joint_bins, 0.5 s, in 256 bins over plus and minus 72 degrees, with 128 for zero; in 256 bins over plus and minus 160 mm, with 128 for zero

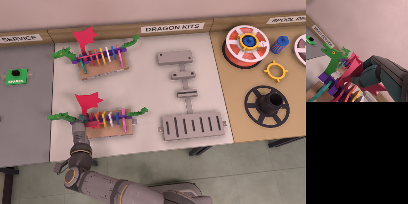R joints -31 22 30 109 80 -60 -57, 457 338 170, 54 0 -84, 84 1 54, 0, tips 11 34 104, 17 46 105, 3 46 105. Torso joints 504. Base. Camera 213 139 981, 35 -6 -93, -11 -99 3

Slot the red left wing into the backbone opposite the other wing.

127 132 127 128 127 127 130 0 128 128 128 128 128 128 128 128 128 128 128 128 128
